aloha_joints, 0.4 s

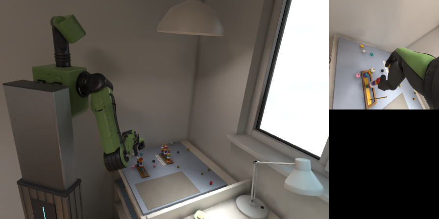R joints -34 27 125 -47 19, 332 -271 913, 14 -15 -98, 99 4 14, 17, tips 17 24 107, 17 70 108, 6 44 74, -10 40 65. Torso joints 854. Base. Camera -731 -674 1624, 92 22 -33, 25 -97 7
[-0.592, 0.471, 2.178, -0.816, 0.338, 0.18, 0.017, 0.024, 0.107, 0.017, 0.070, 0.108, 0.006, 0.044, 0.074, -0.010, 0.040, 0.065, 0.854, 0.000, 0.000, 0.000]

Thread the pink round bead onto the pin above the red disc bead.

[-0.584, 0.340, 2.059, -0.630, -0.098, 0.18, 0.017, 0.024, 0.107, 0.017, 0.071, 0.108, 0.006, 0.044, 0.074, -0.009, 0.040, 0.066, 0.854, 0.000, 0.000, 0.000]
